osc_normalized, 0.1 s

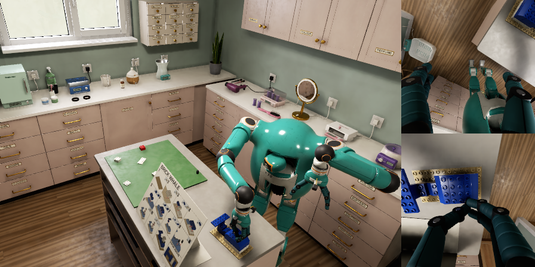R 602 -48 103, 0 0 -100, 38 93 0, 0, tips 0 -4 145, 12 5 146, -12 6 146. L 399 183 266, 0 0 -100, 0 -100 0, 126, tips 0 75 145, 12 -74 147, -12 -74 147. Base. Camera 1460 160 1105, -78 -38 -50, -46 89 5

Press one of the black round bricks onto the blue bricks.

[-0.005, -0.004, -0.021, 0.000, 0.000, 0.000, 1.00, 0.000, 0.000, 0.000, 0.000, 0.000, 0.000, 0.000, 0.000, 0.000, 0.000, 0.000, 0.000, 0.000, 0.000, 0.000, -1.00, 0.000, 0.000, 0.000, 0.000, 0.000, 0.000, 0.000, 0.000, 0.000, 0.000, 0.000, 0.000]
